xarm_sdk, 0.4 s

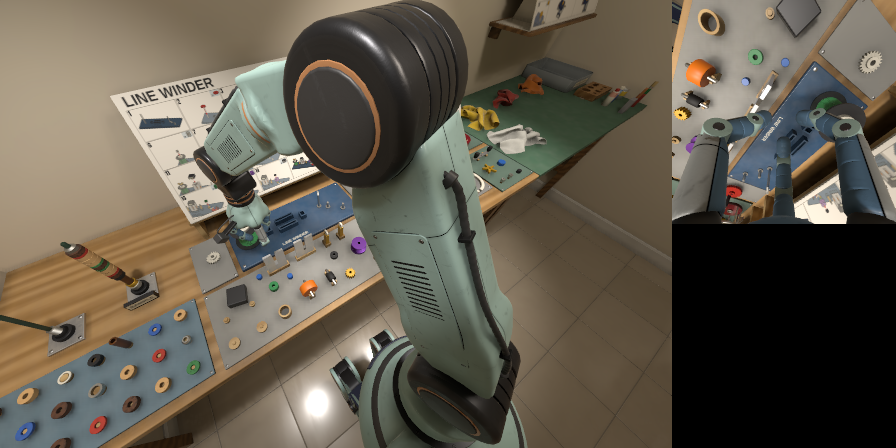R 444 159 144, 1 1 -100, 100 10 1, 32, tips 0 -24 146, 21 12 147, -21 12 147. Base. Camera 36 170 669, 51 -32 -80, -53 -85 0
arm.set_servo_cartesian([443.9, 158.6, 144.1, 179.4, -0.3, 95.5])
arm.set_gripper_position(194)
arm.move_thumb(0.0, -24.4, 146.2)
arm.move_index(21.0, 12.2, 146.6)
arm.move_middle(-20.9, 11.6, 146.7)
base.move(0.0, 0.0, 0.0)

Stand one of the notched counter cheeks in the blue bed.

arm.set_servo_cartesian([408.3, 147.8, 106.2, 180.1, -0.2, 90.4])
arm.set_gripper_position(196)
arm.move_thumb(0.0, -24.7, 146.2)
arm.move_index(21.2, 12.4, 146.4)
arm.move_middle(-20.8, 12.1, 146.7)
